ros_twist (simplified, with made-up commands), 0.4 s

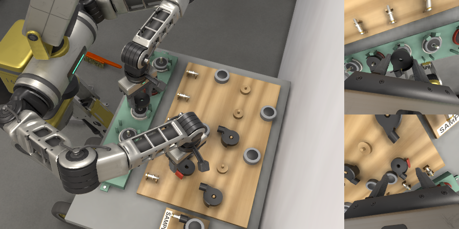R 475 -119 82, -6 3 -100, -49 -87 0, 74. L 284 30 102, 1 0 -100, -50 -87 0, 56. Base. Camera 610 -626 1174, -17 50 -85, 95 32 0

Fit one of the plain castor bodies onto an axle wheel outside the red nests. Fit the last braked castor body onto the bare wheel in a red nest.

right_twist: {linear: {x: 0.005, y: 0.001, z: -0.023}, angular: {x: 0.00, y: 0.00, z: 0.00}}
right_gripper: {position: 0.074}
left_twist: {linear: {x: -0.017, y: -0.005, z: -0.025}, angular: {x: 0.00, y: 0.00, z: 0.00}}
left_gripper: {position: 0.043}
cmd_vel: {linear: {x: 0.000, y: 0.000}, angular: {z: 0.000}}
